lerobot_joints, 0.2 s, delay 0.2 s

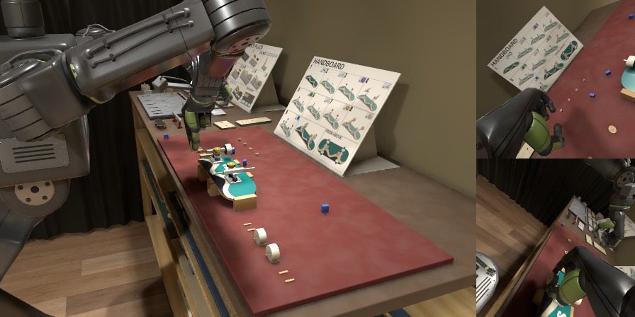R joints 114 18 -116 113 110 -29 -6, 343 74 105, -1 0 -100, 0 100 0, 12, tips 15 28 124, 15 65 125, 6 45 63, -10 43 56, -22 42 51. L joints 107 76 -105 115 81 -55 24, 470 305 131, 0 0 -100, -94 34 0, 13, tips 18 -27 106, 18 -67 108, 6 -44 74, -10 -40 66, -21 -39 59. Torso joints 402. Base. Camera 136 -851 425, 31 88 -36, 94 -34 -1
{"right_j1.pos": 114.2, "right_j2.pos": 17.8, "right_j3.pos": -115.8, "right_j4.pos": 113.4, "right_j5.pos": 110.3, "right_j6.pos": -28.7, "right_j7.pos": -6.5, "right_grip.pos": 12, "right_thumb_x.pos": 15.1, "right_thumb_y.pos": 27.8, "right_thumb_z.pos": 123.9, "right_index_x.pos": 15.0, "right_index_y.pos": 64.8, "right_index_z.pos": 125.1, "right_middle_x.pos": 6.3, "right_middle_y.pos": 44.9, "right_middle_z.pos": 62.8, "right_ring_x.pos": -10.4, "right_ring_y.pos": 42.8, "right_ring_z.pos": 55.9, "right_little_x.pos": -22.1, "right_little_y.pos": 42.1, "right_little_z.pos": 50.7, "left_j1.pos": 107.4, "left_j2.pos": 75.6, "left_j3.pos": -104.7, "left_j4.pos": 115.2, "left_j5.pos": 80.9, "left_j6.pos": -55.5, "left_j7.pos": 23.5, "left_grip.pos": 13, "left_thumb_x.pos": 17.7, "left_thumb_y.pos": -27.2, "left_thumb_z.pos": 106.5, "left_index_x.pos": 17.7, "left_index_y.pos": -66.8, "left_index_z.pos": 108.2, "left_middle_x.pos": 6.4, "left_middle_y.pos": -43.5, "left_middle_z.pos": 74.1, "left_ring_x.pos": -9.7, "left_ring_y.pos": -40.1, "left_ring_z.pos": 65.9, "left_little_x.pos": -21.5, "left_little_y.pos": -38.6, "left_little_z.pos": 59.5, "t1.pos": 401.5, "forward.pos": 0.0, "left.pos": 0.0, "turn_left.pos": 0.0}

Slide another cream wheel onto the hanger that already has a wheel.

{"right_j1.pos": 112.1, "right_j2.pos": 16.4, "right_j3.pos": -117.7, "right_j4.pos": 112.6, "right_j5.pos": 107.2, "right_j6.pos": -26.4, "right_j7.pos": -5.4, "right_grip.pos": 0, "right_thumb_x.pos": 16.0, "right_thumb_y.pos": 40.6, "right_thumb_z.pos": 120.4, "right_index_x.pos": 17.1, "right_index_y.pos": 50.3, "right_index_z.pos": 120.7, "right_middle_x.pos": 6.0, "right_middle_y.pos": 44.3, "right_middle_z.pos": 62.9, "right_ring_x.pos": -10.2, "right_ring_y.pos": 42.6, "right_ring_z.pos": 56.2, "right_little_x.pos": -21.7, "right_little_y.pos": 42.1, "right_little_z.pos": 50.5, "left_j1.pos": 107.4, "left_j2.pos": 75.6, "left_j3.pos": -104.7, "left_j4.pos": 115.2, "left_j5.pos": 80.8, "left_j6.pos": -55.5, "left_j7.pos": 23.6, "left_grip.pos": 14, "left_thumb_x.pos": 18.0, "left_thumb_y.pos": -27.0, "left_thumb_z.pos": 106.5, "left_index_x.pos": 18.2, "left_index_y.pos": -66.8, "left_index_z.pos": 108.3, "left_middle_x.pos": 6.5, "left_middle_y.pos": -43.8, "left_middle_z.pos": 73.7, "left_ring_x.pos": -9.8, "left_ring_y.pos": -40.1, "left_ring_z.pos": 65.8, "left_little_x.pos": -21.3, "left_little_y.pos": -38.6, "left_little_z.pos": 59.5, "t1.pos": 401.5, "forward.pos": 0.1, "left.pos": 0.0, "turn_left.pos": 0.0}
